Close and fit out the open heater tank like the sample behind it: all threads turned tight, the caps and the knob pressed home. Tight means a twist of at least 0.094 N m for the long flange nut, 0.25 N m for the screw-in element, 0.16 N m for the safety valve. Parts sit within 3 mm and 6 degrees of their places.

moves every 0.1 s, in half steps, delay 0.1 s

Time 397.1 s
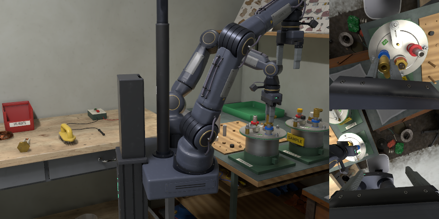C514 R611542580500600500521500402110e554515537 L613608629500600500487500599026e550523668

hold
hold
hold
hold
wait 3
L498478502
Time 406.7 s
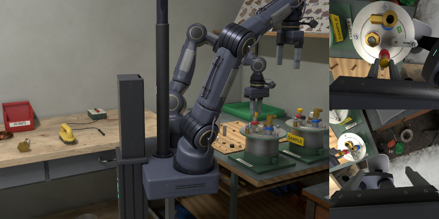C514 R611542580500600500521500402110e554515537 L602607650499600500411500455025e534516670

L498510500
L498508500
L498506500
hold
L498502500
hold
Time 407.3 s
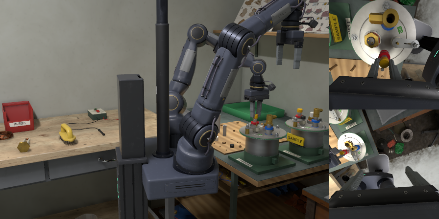C514 R611542580500600500521500402110e554515537 L602609650499600500411500455025e535516670

hold
L498508500
L498512500
L498518500
L498522500
hold
L498520502
hold
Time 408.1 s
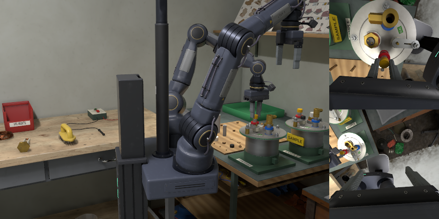C514 R611542580500600500521500402110e555515537 L602610650500600500411500455025e535516670

hold
L498514502500500500500
L498508502
L498502502
L498498502
L498496502
hold
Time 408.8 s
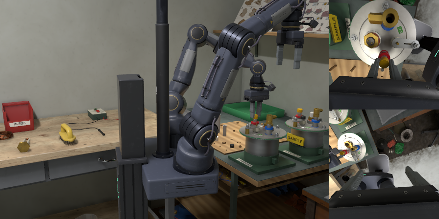C514 R612542580500600500521500402110e555515537 L602610650500600500411500455025e535517670

hold
L498498500
hold
hold
hold
L498498500500500500519
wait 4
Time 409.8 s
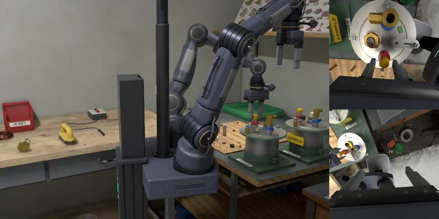C514 R611541580500600500521500402110e554515537 L602610650500600500411500455044e535516670

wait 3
L491488509
L484478525500502500500
L467486553500506500500
L453504576500510500500
L444522592500512500500
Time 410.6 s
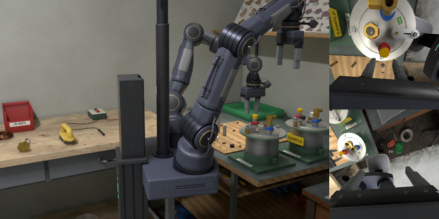C514 R611542580500600500521500402110e554515537 L598607658500600500409500458044e530515673

L442534595500512500500
L442544595500510500500
L444548592500510500500
L444554590500512500500
L444558590502512500500
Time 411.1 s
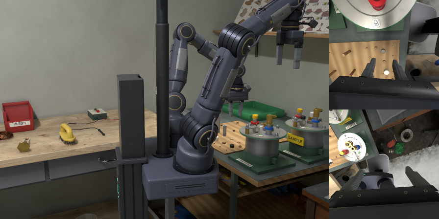C514 R611542580500600500521500402110e555515537 L583618683500600499406500467044e519515680

L449562586502510498500
L449566584502510500500
L451570578500510500500
L454576574500508500500
L463578561502506500500
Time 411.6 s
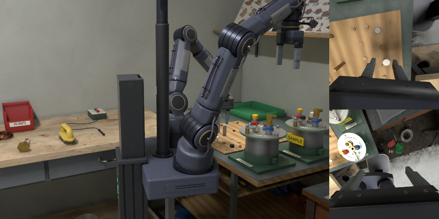C514 R611541580500600500521500402110e555515537 L570636705500600499403500476044e521518685

L472572544502506498500
L484554525
L491538511
L498518502
hold
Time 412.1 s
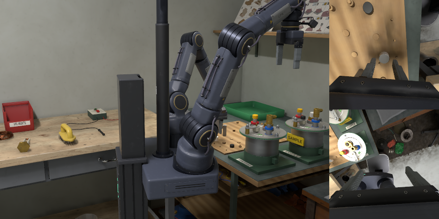C514 R611541580500600500521500402110e554515537 L565651713500600500402500479044e530525694

hold
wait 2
L500498498
L500498496
hold
hold
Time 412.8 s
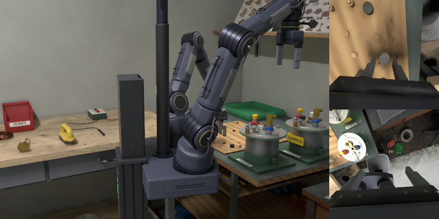C514 R611541580500600500521500402110e554515537 L565651713500600500402500479044e530525694

hold
L498516500
L498534500
L498536500
L498522500
L498510500500500500500
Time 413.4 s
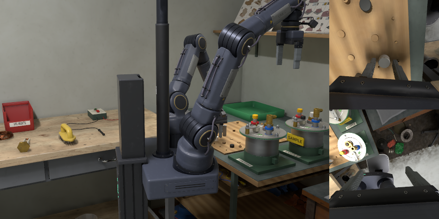C514 R611542580500600500521500402110e555515537 L565657713500600500402500479044e534528696

hold
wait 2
L498498498500500500460
L498498498500500500460
L498498498500500500460
hold
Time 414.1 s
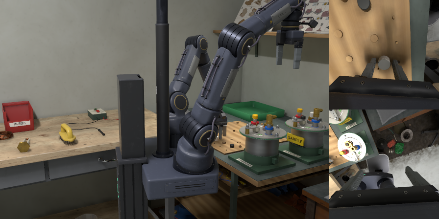C514 R611541580500600500521500402110e554515537 L565658713500600500402500479037e535529697

L498498498500500500470
hold
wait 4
L500482498
L502460496
L509430485
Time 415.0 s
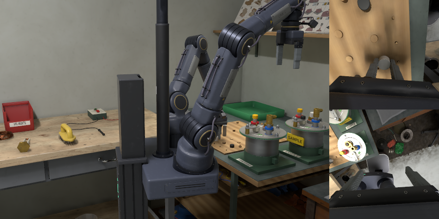C514 R611542580500600500521500402110e554515537 L565657713500600500402500479030e534528696

L518408471500502500500
L528398456
L537398445500502500500
L543406437
L550412432500502500500
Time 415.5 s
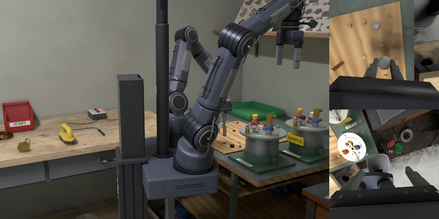C514 R611541580500600500521500402110e555515537 L571635705500600500402500480030e521518686

L552420426
L555424422500504500500
L557428417
L559434415
L562442413498502500500
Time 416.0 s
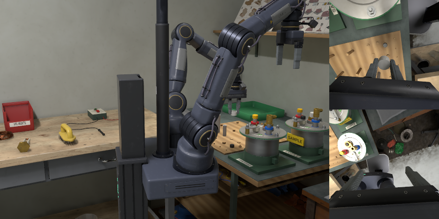C514 R611542580500600500521500402110e555515537 L586613685500600501402500483030e518515681

L564446411498504500500
L564454409e555504473
L566462407500502500500
L566476407500504500500
L566490407
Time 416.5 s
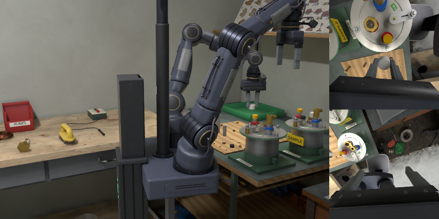C514 R611542580500600500521500402110e555515537 L603600662500600500401500485030e530516675

L557516419500502498500
L543538439
L523542468
L507534487
L498520498
